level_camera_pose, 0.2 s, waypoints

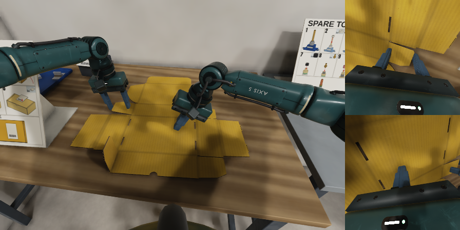R 17 399 391, -42 91 3, -90 -42 7, 0. L -196 385 482, 14 99 -1, -99 14 6, 57. Base. Head 0 42. Camera 415, 0 67 74, 100 0 0
R504600348458591503410458507000 L451596371514599499401514506057 B500500500 E500500

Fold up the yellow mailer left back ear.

R504603348458591503409458508000 L454590370527596497404527507056
